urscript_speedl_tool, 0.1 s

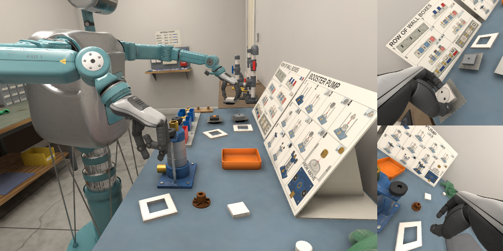R -95 228 501, 0 100 1, 93 0 -37, 10, tips 15 29 124, 16 64 125, 6 43 74. L 211 294 1325, 1 100 0, -91 1 42, 40, tips 15 -19 124, 21 -73 125, 4 -74 125. Base. Camera 382, -2 31 95, 100 7 0

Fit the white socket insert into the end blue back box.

speedl(in_tool([0.000, 0.000, 0.000, 0.00, 0.00, 0.00]), a=5) # right
rq_move(228) # right
set_thumb([0.000, 0.000, 0.000]) # right
set_index([0.000, 0.000, 0.000]) # right
set_middle([0.000, 0.000, 0.000]) # right
speedl(in_tool([0.130, 0.096, -0.035, 0.02, -0.02, 0.70]), a=5) # left
rq_move(188) # left
set_thumb([0.000, 0.000, 0.000]) # left
set_index([0.000, 0.000, 0.000]) # left
set_middle([0.000, 0.000, 0.000]) # left
set_base([0.000, 0.000, 0.00])
